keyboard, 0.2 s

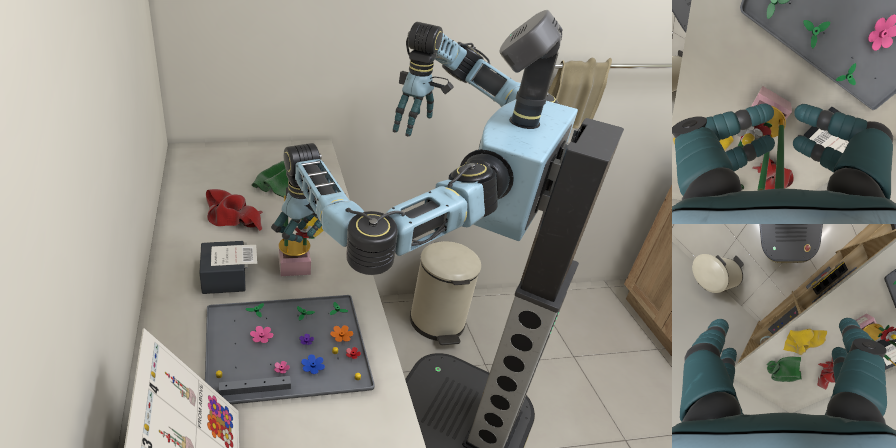R 244 666 1387, 0 100 0, -53 0 -85, 112, tips 19 -66 131, 19 66 131, -19 66 131, -19 -66 131. L -40 858 1104, 0 100 0, -75 0 -66, 17, tips 19 17 109, 19 -17 109, -19 -17 109, -19 17 109. Base. Camera 1855, 3 59 81, 100 -6 0

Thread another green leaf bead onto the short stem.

L> a16 f18 s19 e8 x1 thumb 0 -1 0 index 0 2 0 middle 0 2 -1 ring 0 -2 0
